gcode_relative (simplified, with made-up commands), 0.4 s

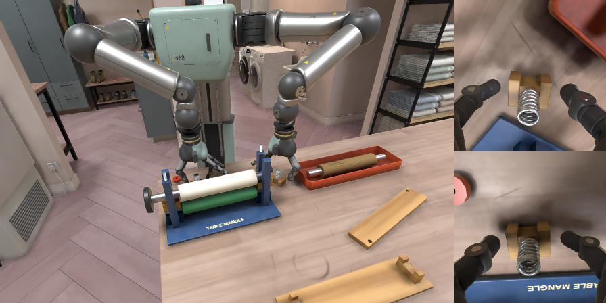R 422 36 37, -1 0 -100, -39 92 0, 60, tips 0 -40 145, 23 101 131, 0 38 147, -23 101 131. L 381 326 38, -1 -1 -100, 58 81 -1, 60, tips 0 40 145, 23 -98 134, 0 -38 147, -23 -101 130. Base. Camera 1071 243 544, -85 -12 -52, -11 99 -5

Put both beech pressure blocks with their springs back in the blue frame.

T1 G91 G1 X0.3 Y-0.8 Z-8.9 A0.0 B0.0 C0.0 S45.4
T1 M100 (thumb) 0.0 9.5 0.0
T1 M100 (middle) 0.0 -8.2 -0.1
T2 G91 G1 X-0.2 Y0.5 Z-8.7 A0.0 B0.0 C0.0 S44.1
T2 M100 (thumb) 0.0 -8.8 -0.2
T2 M100 (middle) 0.0 10.3 0.2
